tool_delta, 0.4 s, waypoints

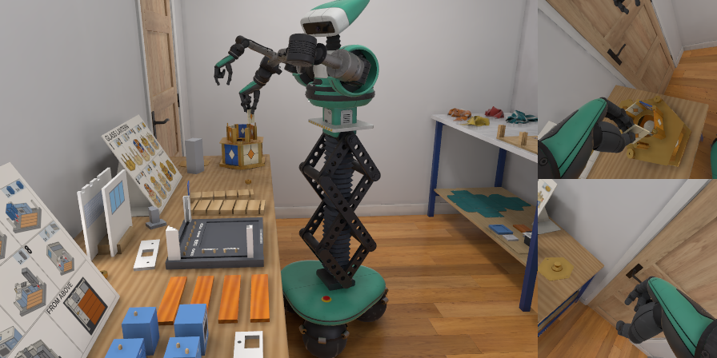R -233 173 2223, 0 100 -1, -99 0 -14, 19, tips 15 24 124, 15 71 125, 6 43 74, -10 40 66, -22 39 59. L -83 270 1881, -2 100 -3, 85 0 -53, 0, tips 15 -41 125, 24 -55 125, 7 -54 126, -9 -37 59, -22 -42 51. Base. Camera 513, -1 30 96, 100 2 0

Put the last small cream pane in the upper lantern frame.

R500500500500500499499t499499500i500500500m500500500r500499501l500500500 L502501508t502479491i497510496m499510495r500500500l501500501 B500500500
